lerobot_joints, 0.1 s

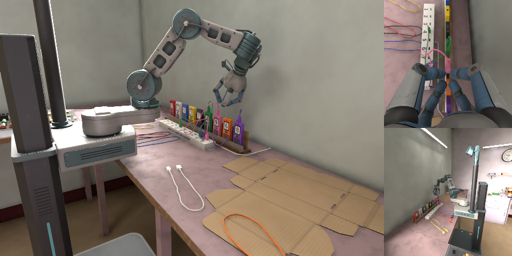R joints 10 30 30 88 -72 64 72, 573 -87 195, 3 52 -85, 70 -62 -35, 16, tips 0 -20 155, 20 0 155, 0 15 153, -17 0 154. Torso joints 578. Base. Camera -167 -921 416, 54 79 -30, 83 -56 1
{"j1.pos": 10.1, "j2.pos": 30.0, "j3.pos": 30.3, "j4.pos": 88.2, "j5.pos": -72.3, "j6.pos": 64.0, "j7.pos": 72.0, "grip.pos": 10, "thumb_x.pos": 0.0, "thumb_y.pos": -19.9, "thumb_z.pos": 154.7, "index_x.pos": 19.6, "index_y.pos": 0.0, "index_z.pos": 154.8, "middle_x.pos": 0.0, "middle_y.pos": 15.2, "middle_z.pos": 153.3, "ring_x.pos": -16.6, "ring_y.pos": 0.0, "ring_z.pos": 153.7, "t1.pos": 578.3, "forward.pos": 0.0, "left.pos": 0.0, "turn_left.pos": 0.0}

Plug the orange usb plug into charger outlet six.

{"j1.pos": 8.9, "j2.pos": 32.6, "j3.pos": 21.0, "j4.pos": 89.9, "j5.pos": -68.3, "j6.pos": 71.1, "j7.pos": 70.1, "grip.pos": 18, "thumb_x.pos": 0.0, "thumb_y.pos": -24.9, "thumb_z.pos": 156.7, "index_x.pos": 24.6, "index_y.pos": 0.0, "index_z.pos": 156.8, "middle_x.pos": 0.0, "middle_y.pos": 23.4, "middle_z.pos": 156.2, "ring_x.pos": -24.6, "ring_y.pos": 0.0, "ring_z.pos": 156.7, "t1.pos": 578.3, "forward.pos": 0.2, "left.pos": 0.0, "turn_left.pos": 0.0}
